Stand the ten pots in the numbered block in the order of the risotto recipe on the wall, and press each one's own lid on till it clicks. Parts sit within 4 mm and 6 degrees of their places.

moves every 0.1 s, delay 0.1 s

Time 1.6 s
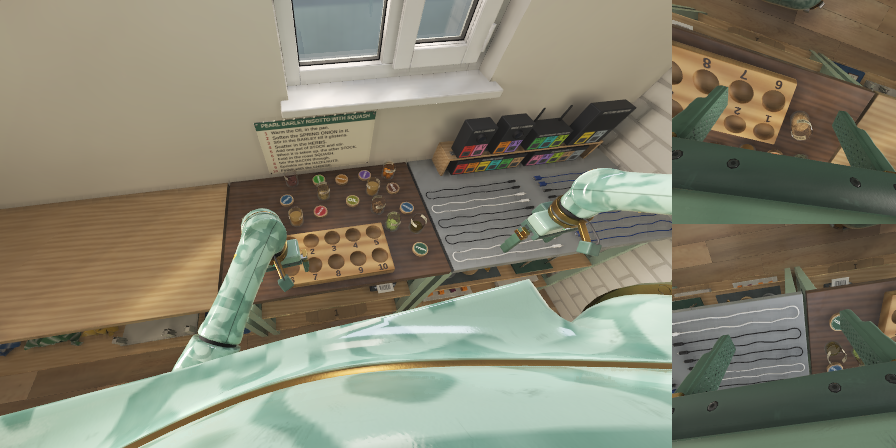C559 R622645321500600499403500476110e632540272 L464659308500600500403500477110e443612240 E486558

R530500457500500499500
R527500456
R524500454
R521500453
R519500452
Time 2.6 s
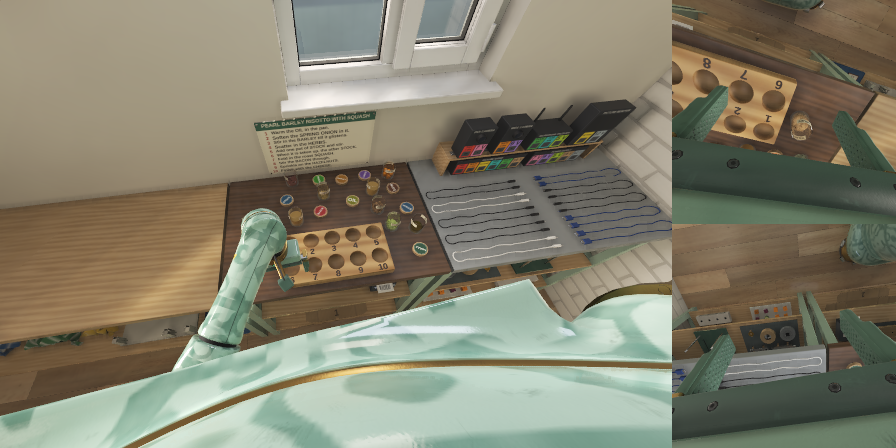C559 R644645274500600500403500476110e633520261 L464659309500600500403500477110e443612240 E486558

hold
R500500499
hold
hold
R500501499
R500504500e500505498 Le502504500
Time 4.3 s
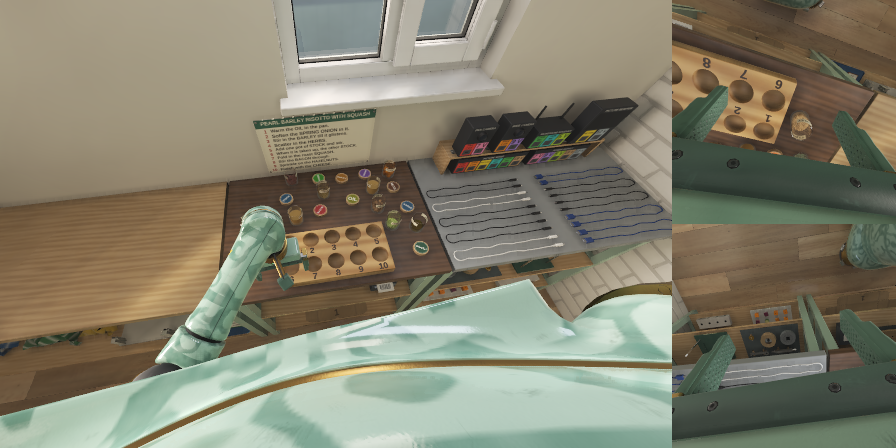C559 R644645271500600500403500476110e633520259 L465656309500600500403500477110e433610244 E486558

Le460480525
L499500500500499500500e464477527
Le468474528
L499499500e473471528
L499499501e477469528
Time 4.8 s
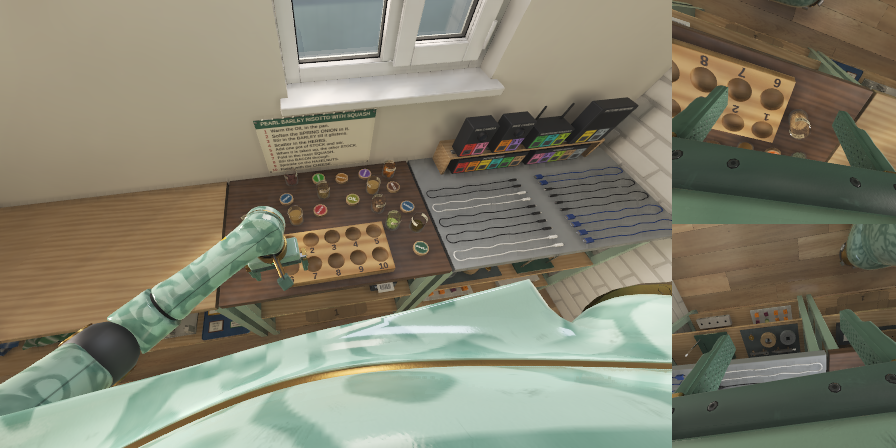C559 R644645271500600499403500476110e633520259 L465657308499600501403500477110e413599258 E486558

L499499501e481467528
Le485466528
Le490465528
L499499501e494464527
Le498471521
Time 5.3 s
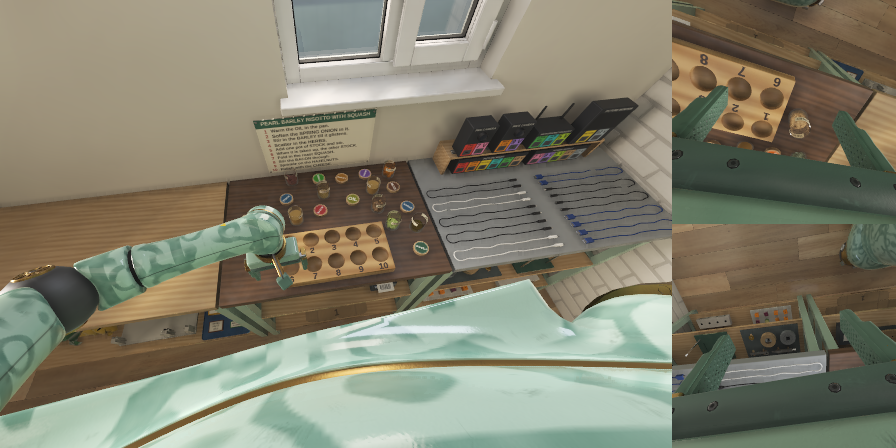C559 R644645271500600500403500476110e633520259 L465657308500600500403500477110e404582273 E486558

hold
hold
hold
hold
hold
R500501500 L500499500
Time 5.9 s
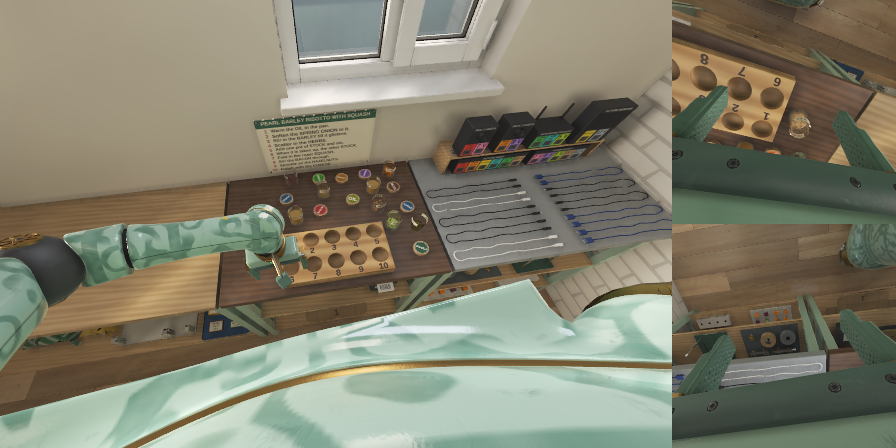C559 R644645271500600500403500476110e633520259 L465657308500600500403500477110e404575278 E486558

R500502500
R500503500e500504499 Le498501501
R500504499e500505498
R499506499e500506498 Le497503501
R500507500e500507499 Le497503501
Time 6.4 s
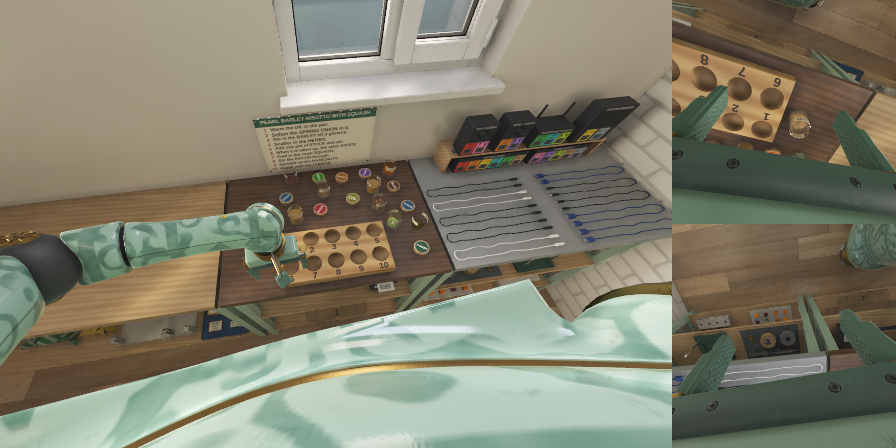C559 R644645271500600499403500476110e633520258 L465655308500600500403500477110e404574278 E486558

R500508500e500509499 Le497504502
R500509500e500510499 Le497504502
R499510500e500511499 L500499499e496504502
R500511500e500512499 Le496505503
R500512499e500513499 Le496506503
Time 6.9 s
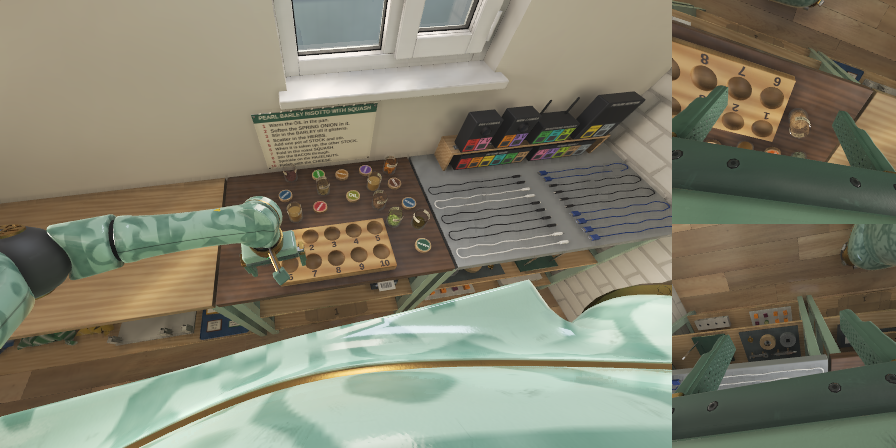C559 R644645271500600500403500476110e633519258 L464649308500600500403500477110e402571279 E486558

R500514499e500514500 L500500500500499500500e496506503
R500515500e500515500 L500499500e496506503
R500516500e500516500 L500499500500500500500e496506503
R500516500e500517499 L500499500e496507504
R500517500e500518499 Le496507504
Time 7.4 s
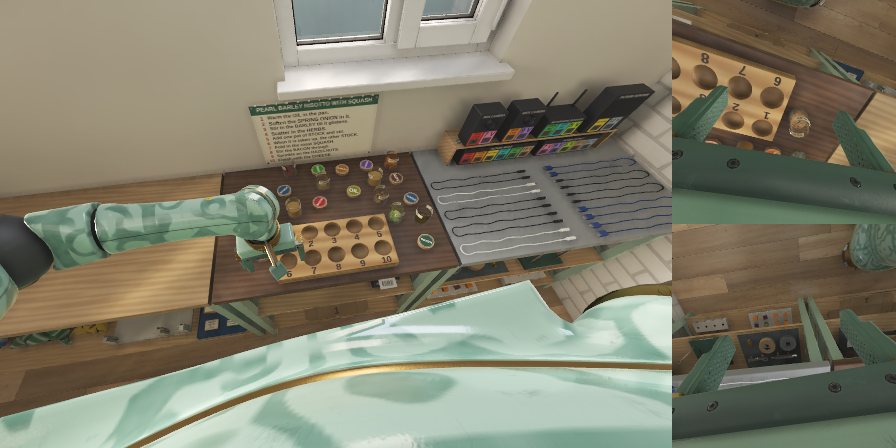C559 R644645270500600499403500476110e633519257 L465641308500600500403500477110e400566281 E486558

R500518500e500519500 Le497507504
R500519499e500519501 Le497507504
R500520499e500520501 Le497507505
R500521500e500521500 Le497508505
R500521500e500521500 L500499500e497507505
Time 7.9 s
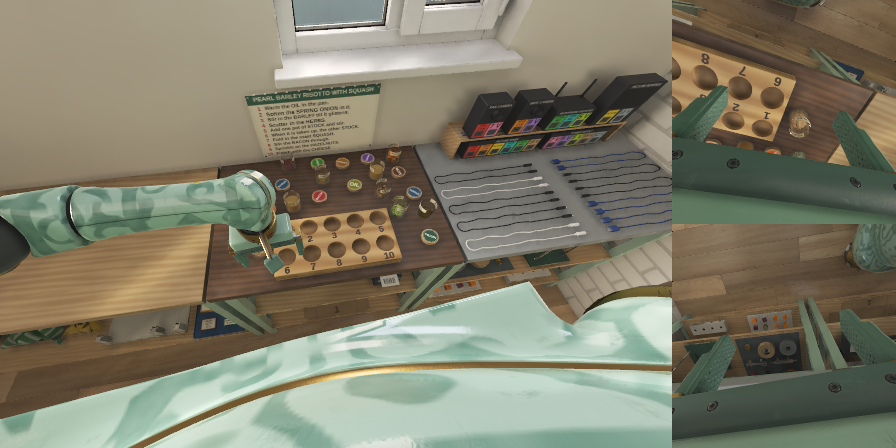C559 R644646269500600499403500476110e633519256 L465631307500600500403500477110e398559282 E486558

R500521500e500522501 Le497507505
R500522500e500522501 Le497507505
R500522500e500523501 L501500500e497507505
R500523500e500523501 Le498507505
R500522499e500522502 Le498507505
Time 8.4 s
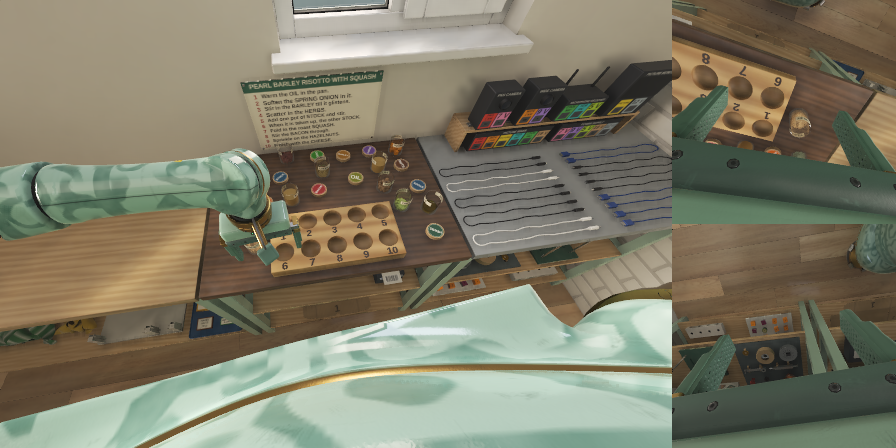C559 R645646268500600500403500476110e634520255 L465619306500600500403500477110e397552283 E486558

R500521499e500521502 L500499499e497506504
R499519500e500520501 Le497505504
R499518500e499519500 Le498505504
R500520499e499520501 Le498506504
R500520500e499520501 Le498506504
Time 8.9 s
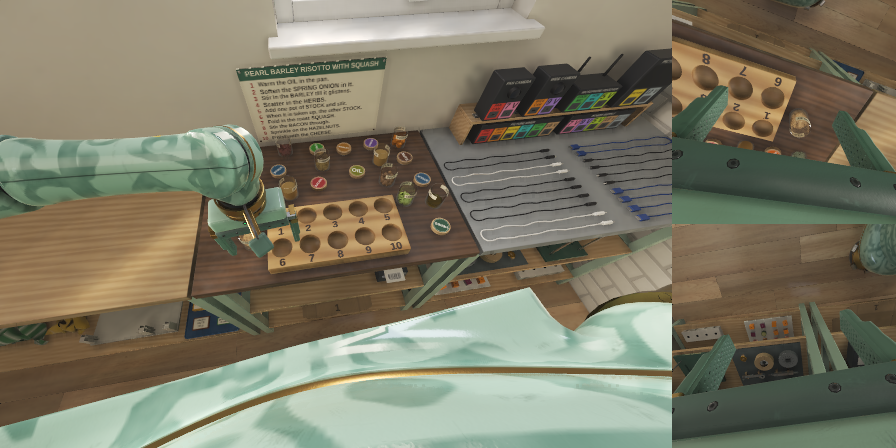C559 R645647266500600499403500476110e634520254 L466608304500600500403500477110e396544284 E486558

R500520500e499520501 L501499500e498505504
R500520499e499521501 Le499505504
R501519500e499520500 Le498505504
R500520500e499521500 Le498505504
R500522499e499523501 Le498505504
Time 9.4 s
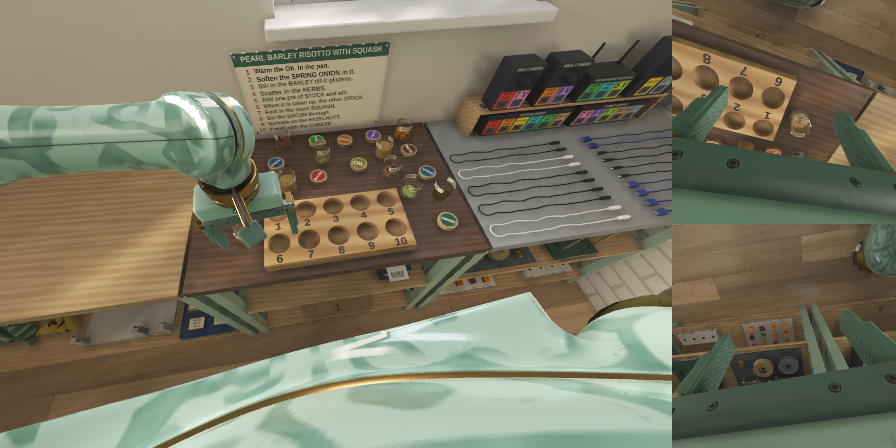C559 R646646264500600500403500476110e634520252 L466597302500600500403500477110e396536284 E486558

R500522500e499523501 L501500499500500499500e498506503
R500521500e499522501 Le498506503
R500521500e499522501 Le499505503
R500521500e499522501 Le500505503
R500520499499500500500e499521501 Le500505503
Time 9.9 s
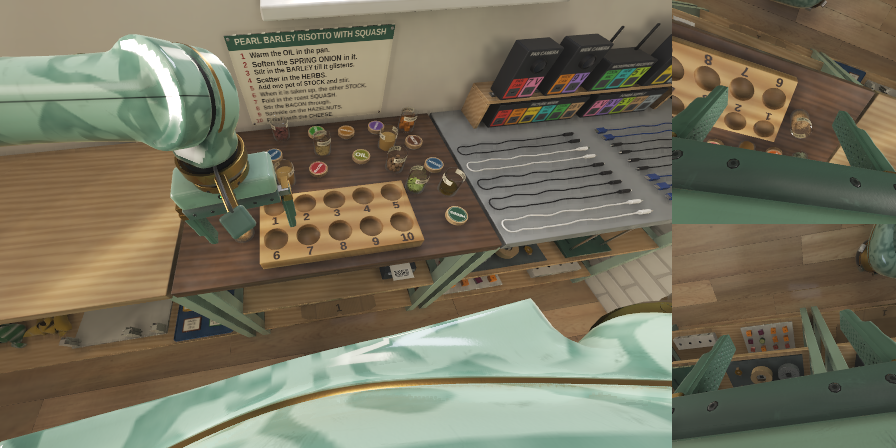C559 R647646260500600500403500476110e634520250 L467585298501600501403501477110e396527282 E486558

R500519500e499520500 Le500505503
R500518500e499519500 Le500505503
R500518500e499518500 Le500505503
R500517499e498517500 Le500505503
R500516499e498517498 Le500506503
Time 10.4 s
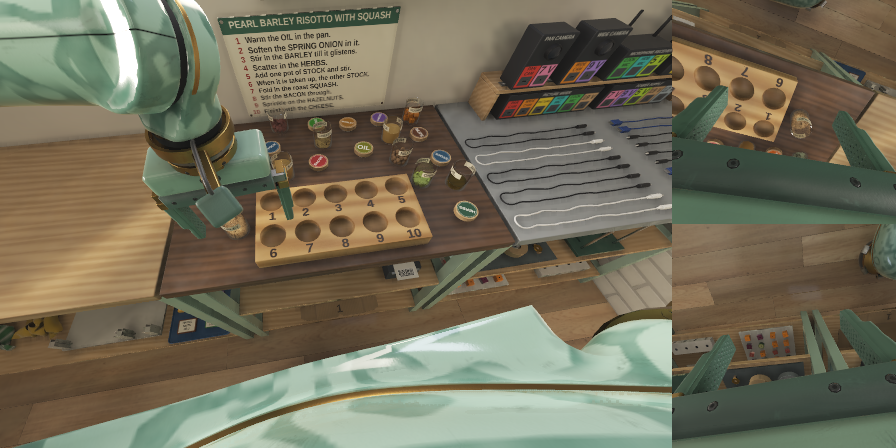C559 R647646257500600499403500476110e635520246 L468575295500600501403500477110e397519280 E486558

R499514500e497515498 Le500505503
R500513500e498514499 L500500499e500504502
R500513499e499513499 Le500504502
R500512499e499513499 Le500503501
R500511500e499511500 Le500503501
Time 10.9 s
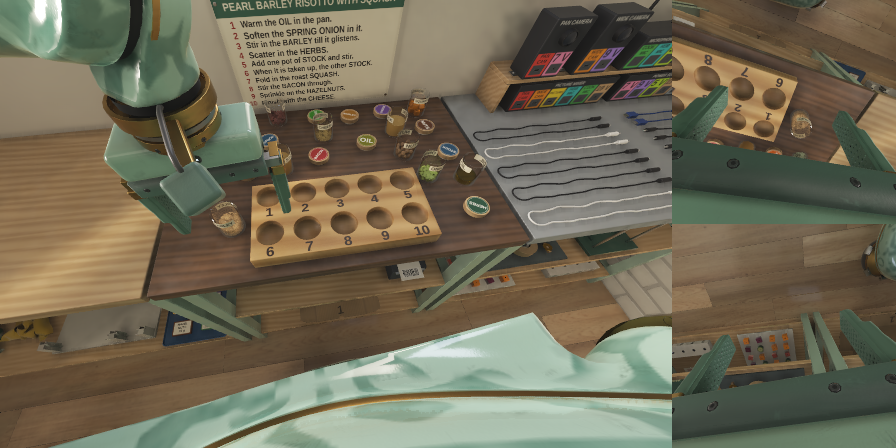C559 R648645253500600499403500476110e635519242 L469565291500600501403500477110e397512277 E486558

R500509500e499510499 Le501503501
R500508500e499508499
R500507500e499507499
R500506500e500507499 L501500500
R500505499e500505499
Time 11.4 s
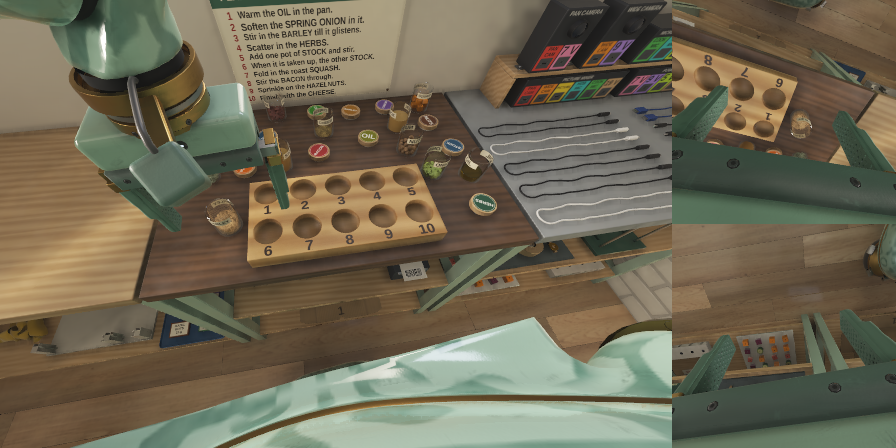C559 R649644251500600499403500476110e634519239 L469561289500600501403500477110e398509276 E486558

R500504499
R500502500
hold
hold
R500500500501500500500
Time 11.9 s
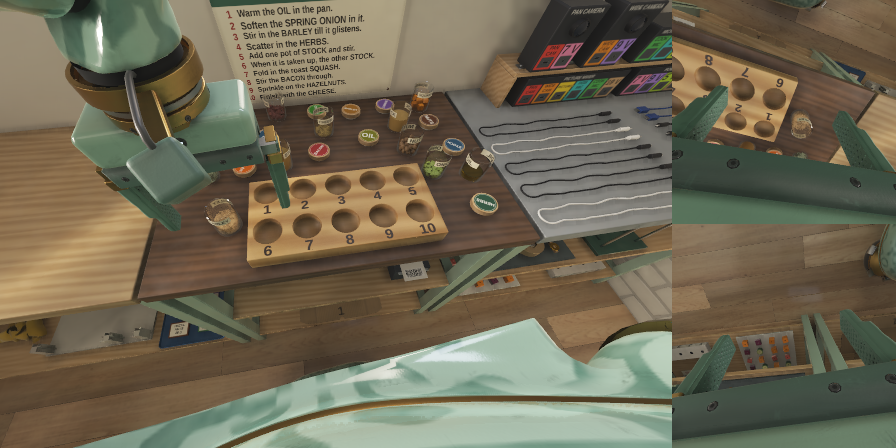C559 R649645251500600499403500476110e635520239 L469560289500600500403500477110e398508276 E486558

E509498
E533492
E567484
E600475
E625469
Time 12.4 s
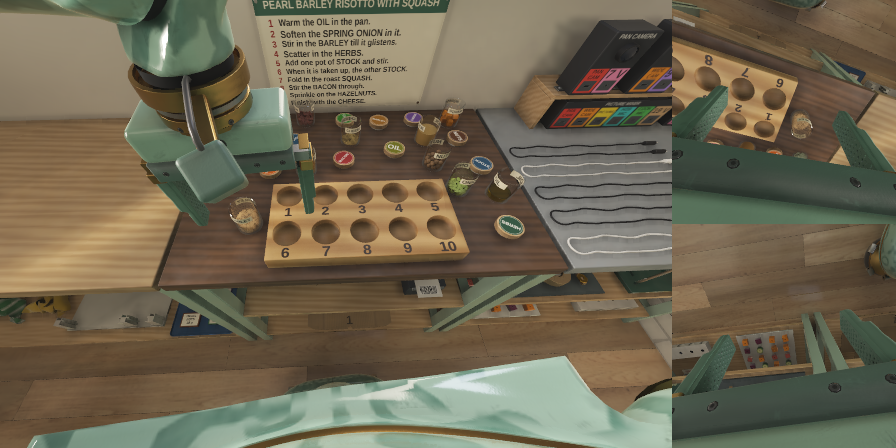C557 R650646226500600500400500492110e634521215 L479561292500600500400500493110e407509291 E496556

E635467
E631468
E612473
E580481
L499500500
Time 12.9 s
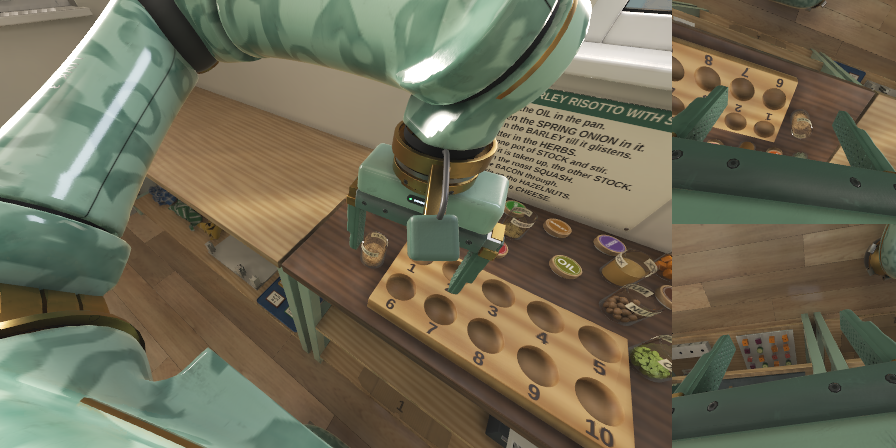C547 R614649132500600500417500555110e595524133 L521564290500600500417500556110e463512333 E534546

hold
hold
hold
hold
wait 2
B500499500
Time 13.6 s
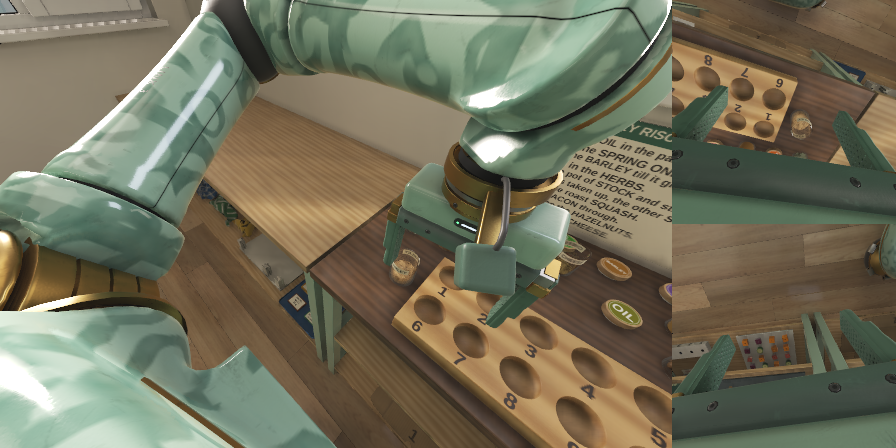C546 R603649120500600500423500564110e584525124 L527565287500600500424500565110e474513336 E540545

B501495499
B503488497
B505480495
B506474493
B507468492
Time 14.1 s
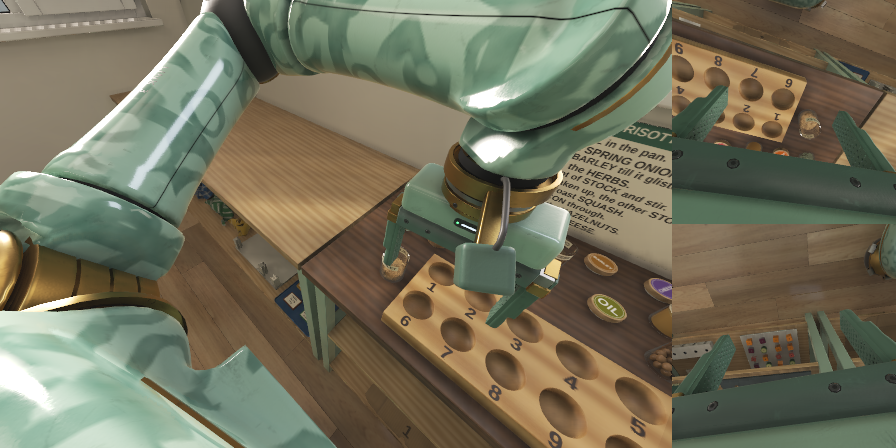C546 R603649120500600500423500564110e585525123 L527565287501600500424500565110e474513336 E540545

B508462491
B509457489
B510452488
B511448487
B512444486
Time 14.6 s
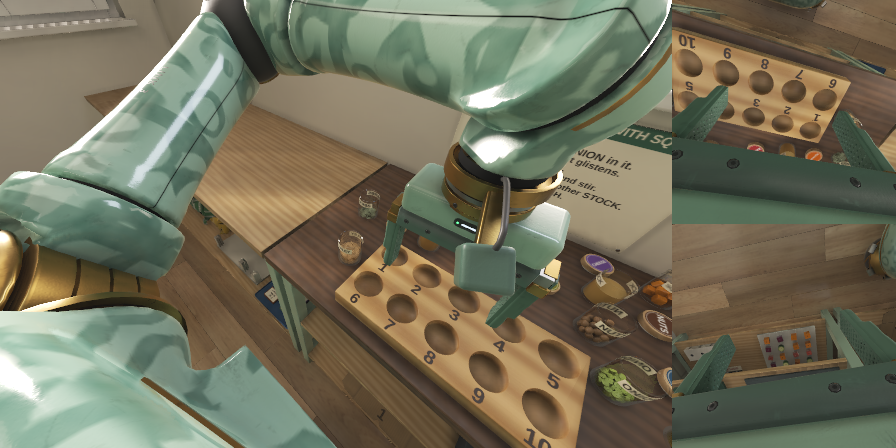C546 R603649120500600500423500564110e582525125 L527565287501600500424500565110e471513337 E540545

B513442485
B513440485
B513439485
B513439485
B513439485
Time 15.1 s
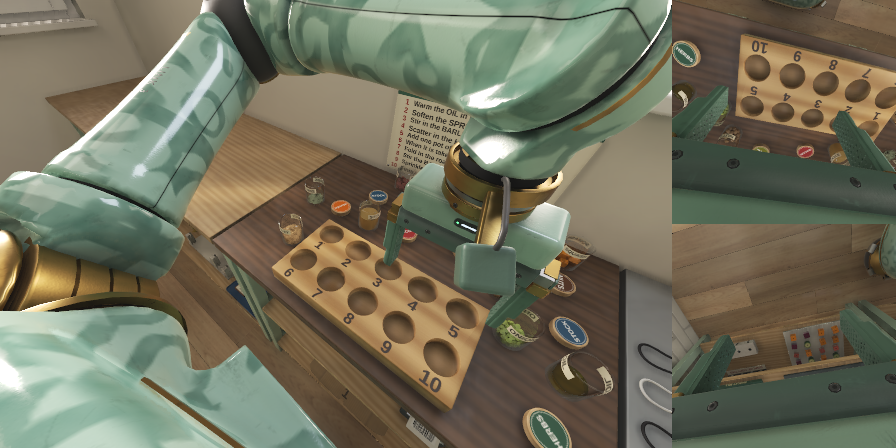C546 R603649120500600500423500564110e582525126 L527565287500600500424500565110e470513338 E540545

B513440485
B512443486
B511446486
B511450487
B510454488
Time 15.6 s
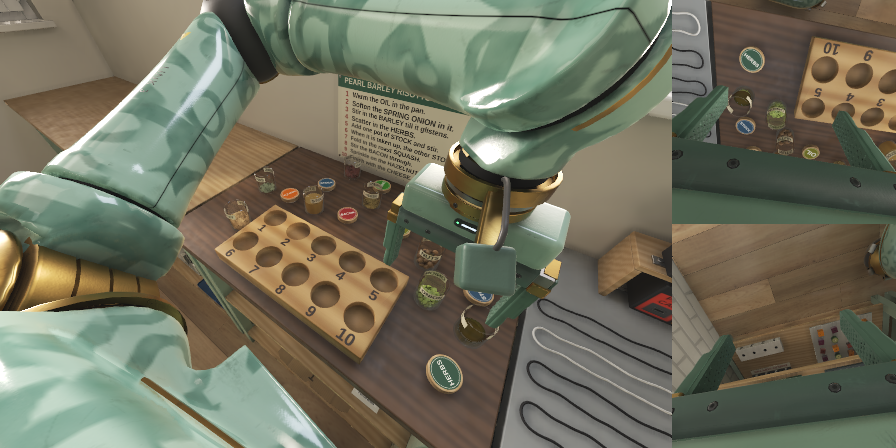C546 R603649120500600500423500564110e582525125 L527565287500600500424500565110e471513337 E540545

B509459490
B508465491
B507471493
B505477494
B503483496
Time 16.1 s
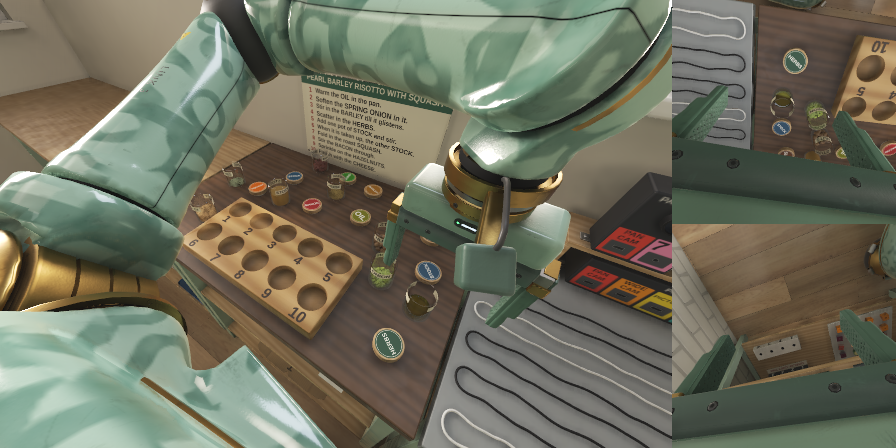C546 R603649120500600500423500564110e583525124 L527565287500600500424500565110e472513337 E540545

B502490497
hold
hold
hold
hold
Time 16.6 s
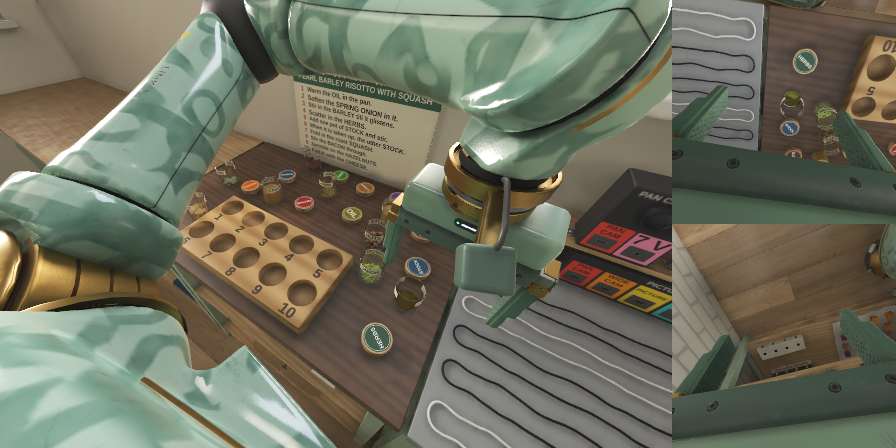C546 R603649120500600500423500564110e584525123 L527565287500600500424500565110e474513336 E540545

hold
hold
hold
L501504505500500500462
L503511510501501500500
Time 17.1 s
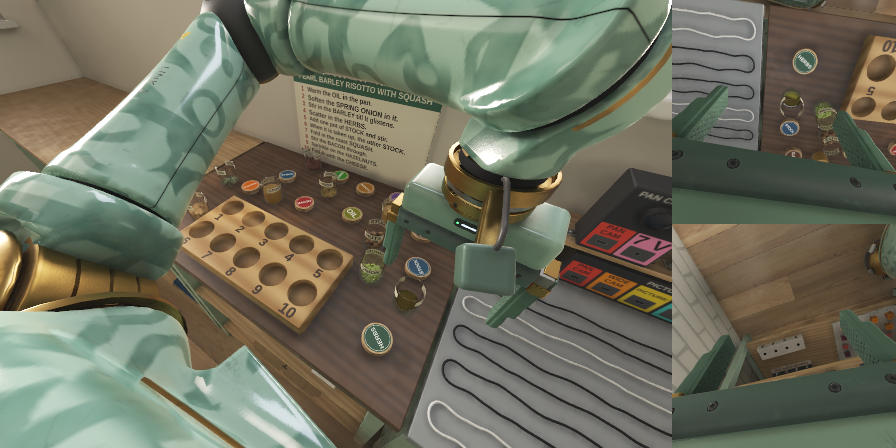C546 R603649120500600500423500564110e585525124 L527565287500600500424500565110e474513336 E540545

L505521518502506498500
L507530524504510496500
L508536527505513495500
L509538528505514495500e492544510
L509538528505514495500e488547509
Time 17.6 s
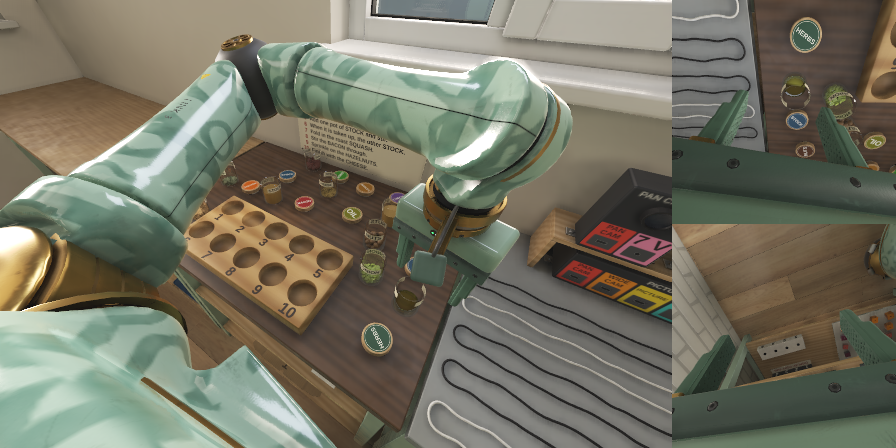C546 R603649120500600500423500564110e584525124 L531579298506600505435500576072e472525340 E540545

L508538527505513494500e485546506
L508536525505513494500e484544503
L507534522504512494500
L505526515502507496500
L503518509
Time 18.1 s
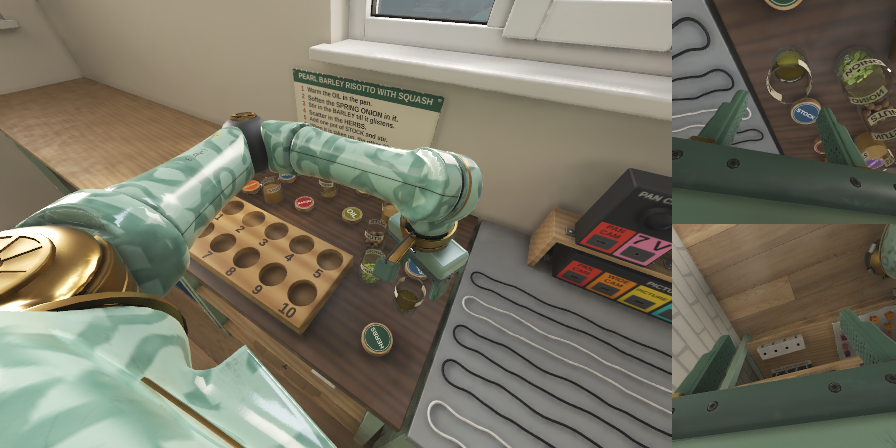C546 R603649120500600500423500564110e584525124 L535599311518598509454500589072e464549343 E540545

L502509504
hold
hold
hold
hold
L499505499501501500500
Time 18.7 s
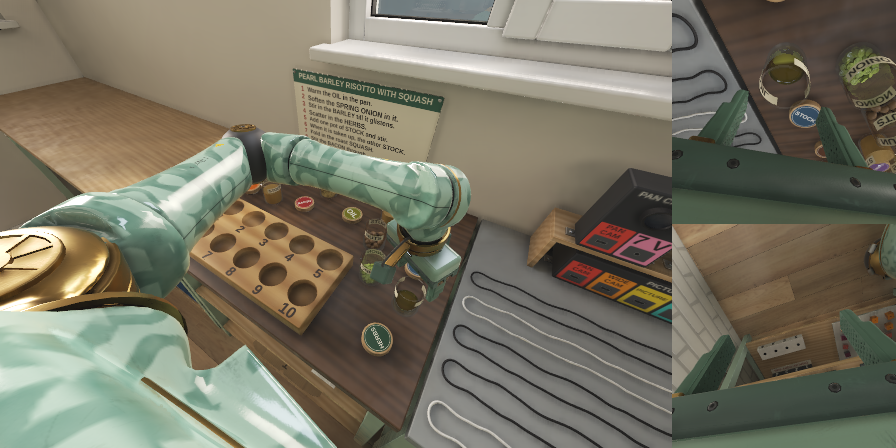C546 R603649120500600500423500564110e585525124 L536602312519598509454500589072e463554343 E540545

L499511497
L499517497
L499521498
L499519500
L499514500
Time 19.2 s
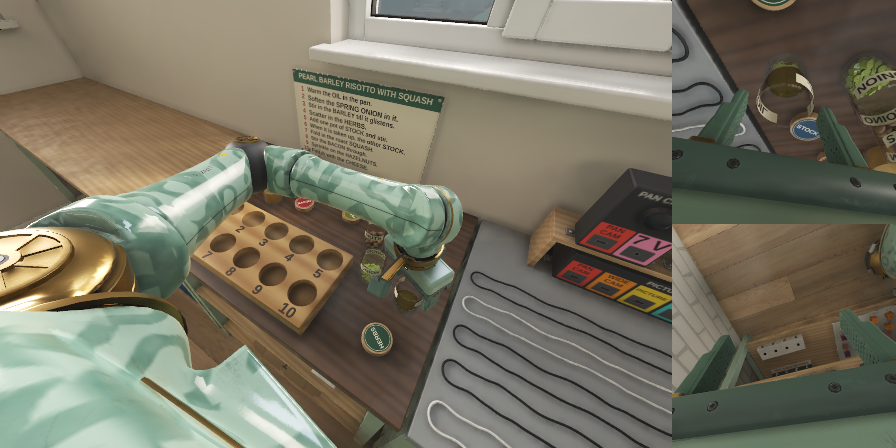C546 R603649120500600500423500564110e585525124 L535610311518598510455500589072e462558342 E540545

L499508500
L500504500
hold
hold
L499500500500500500468
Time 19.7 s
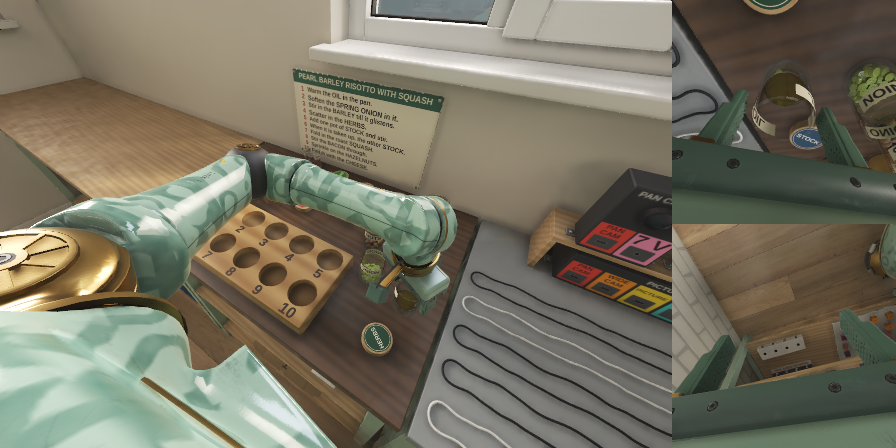C546 R603649120500600500423500564110e585525124 L535613311519598510455500589072e462561341 E540545

hold
hold
hold
hold
hold
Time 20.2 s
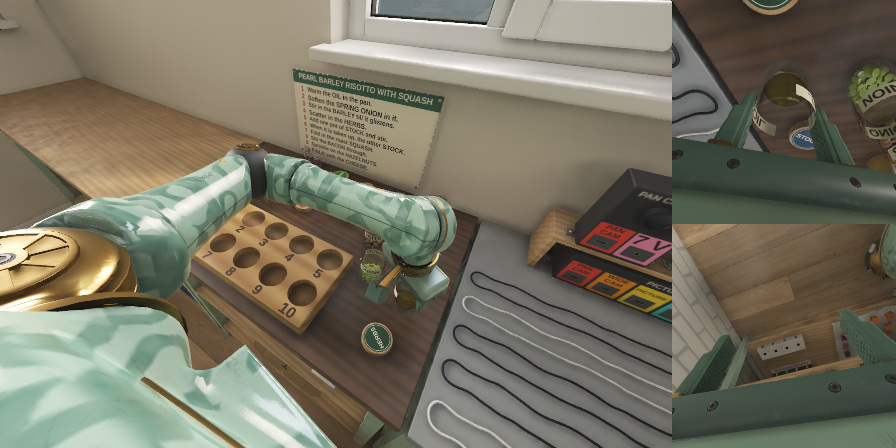C546 R603650120500600500423500564110e585525124 L535613311519598510455500589055e462561341 E540545

L499488500
L498474500
L494460503
L487453508
L475457515499500500500
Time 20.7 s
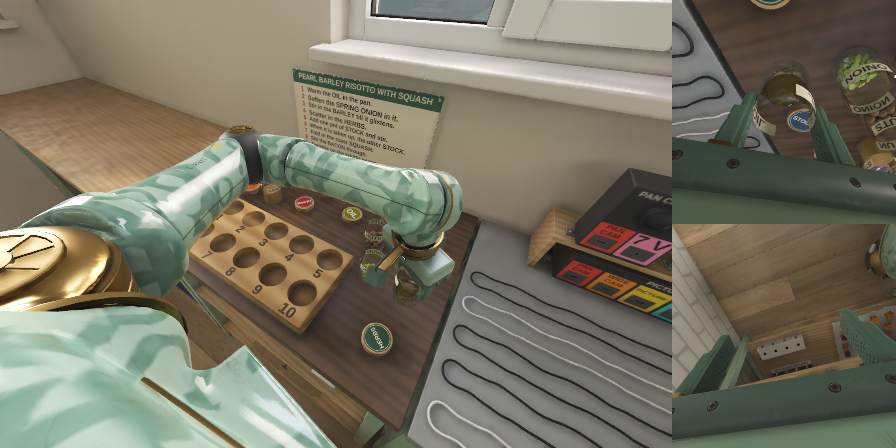C546 R603649120500600500423500564110e584525124 L534604312519598510455500589055e461554343 E540545

L465466521e458482504
L458481526
L454493529
L452500530
L451502530
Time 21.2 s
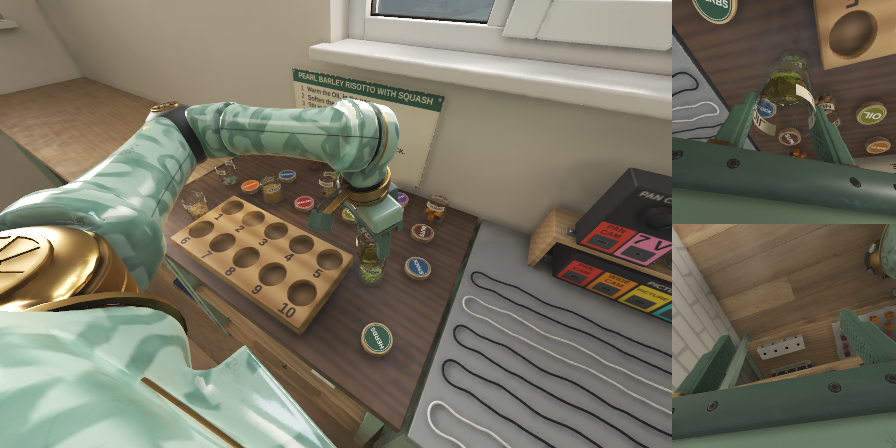C546 R603649120500600500423500564110e584525123 L513589325519598509455500590055e438545343 E540545

L451503530
L452503530500499500500
L452503530
L452502530
L452502530
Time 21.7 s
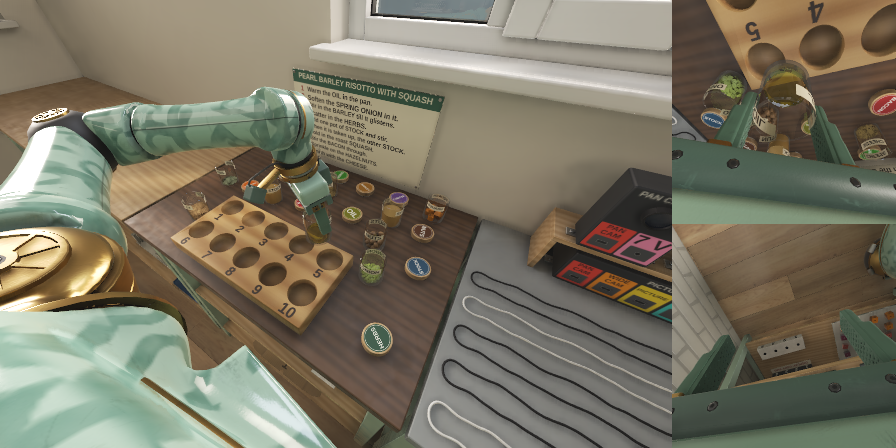C546 R603649120500600500423500564110e584525123 L488591341519598509455501589055e408544331 E540545

L452502530501500500500
L452503529
L452503529
L452502530
L452502530
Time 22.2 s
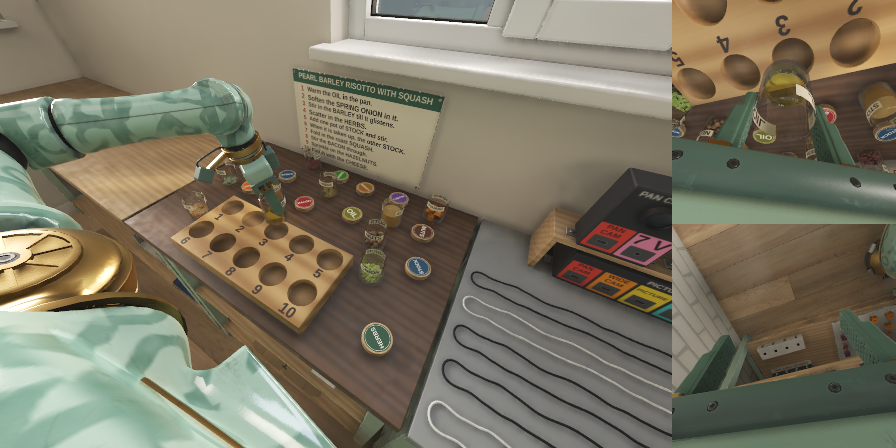C546 R603649120500600500423500564110e584525123 L462593357519598509455501589055e391537316 E540545

L452503529
L452503529e493499490
L454503528e495502493
L457505526
L467507520501500501500
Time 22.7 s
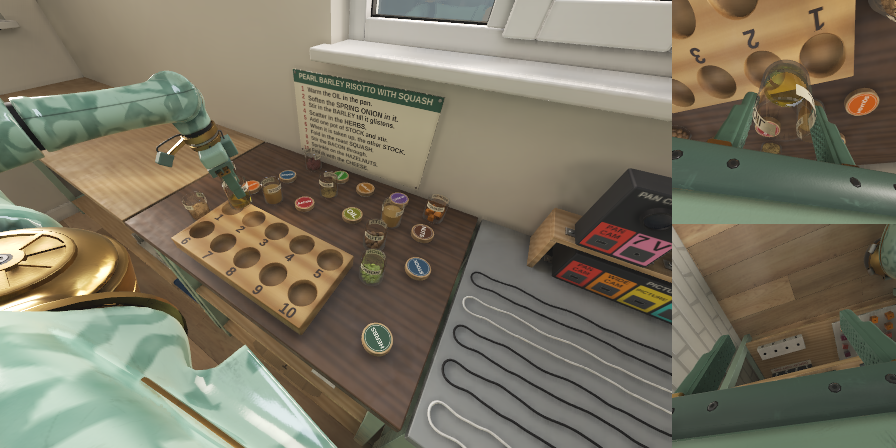C546 R603650120500600500423500564110e585525124 L437595373519598509455501589055e386535309 E540545

L479507513
L490505506
hold
hold
hold
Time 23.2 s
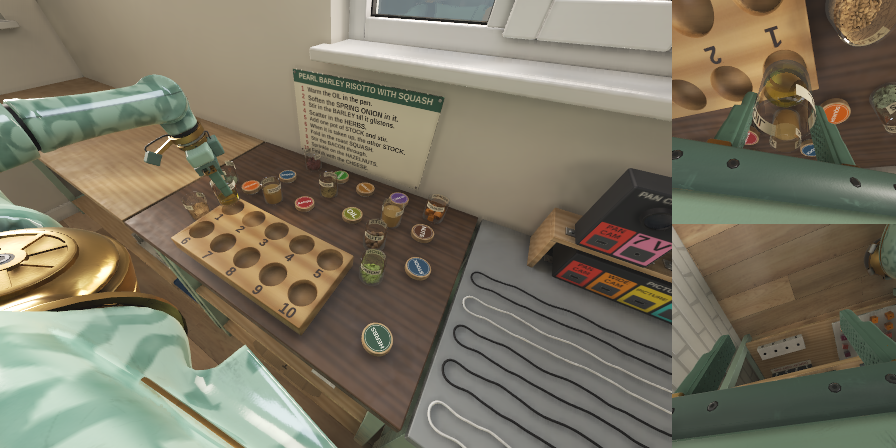C546 R603649120500600500423500564110e585525124 L429598378519598510455500589055e386536309 E540545

hold
hold
hold
L501498500
hold
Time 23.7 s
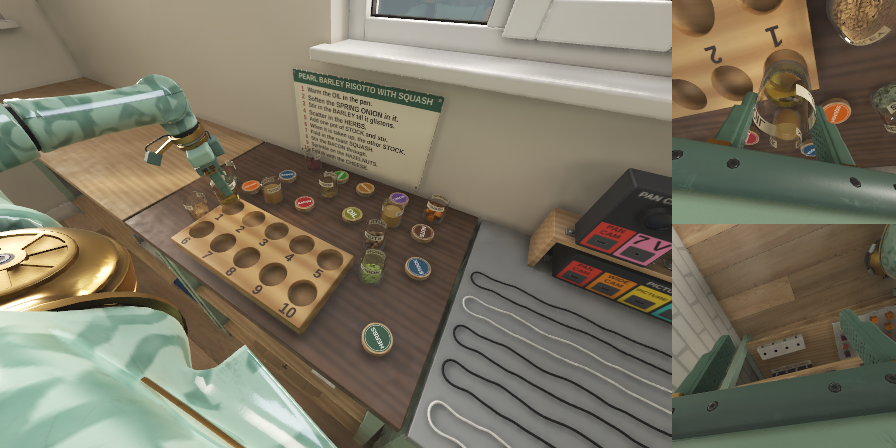C546 R603649120500600500423500564110e585525124 L430597378519598509455500589055e386536309 E540545

hold
hold
L501505499
L501511498
L501514499
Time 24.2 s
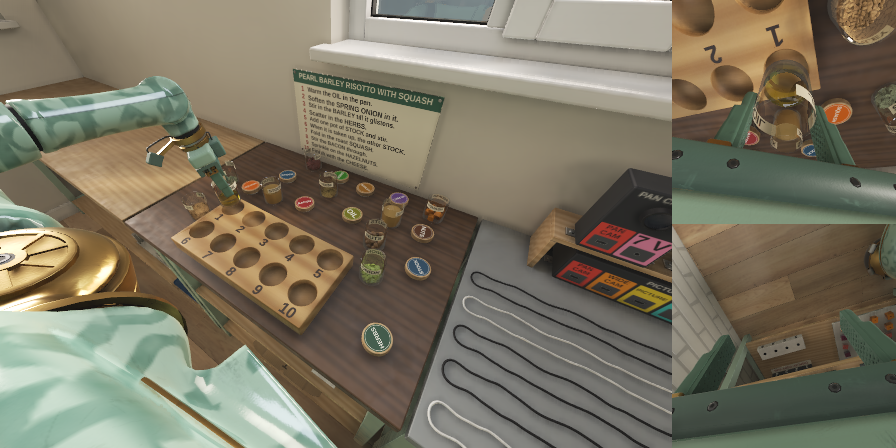C546 R603650120500600500423500564110e585525124 L430599378519598510455500589055e386536309 E540545

L500516499
L500516500
L500516500
L500514500
L500511499
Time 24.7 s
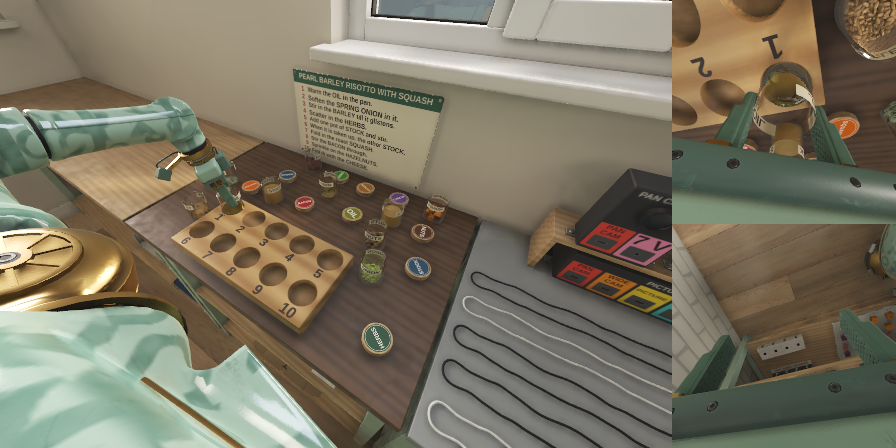C546 R603649120500600500423500564110e585525124 L430608378519598509455500589055e387536310 E540545

hold
hold
hold
L500503500499500500513
L500501499
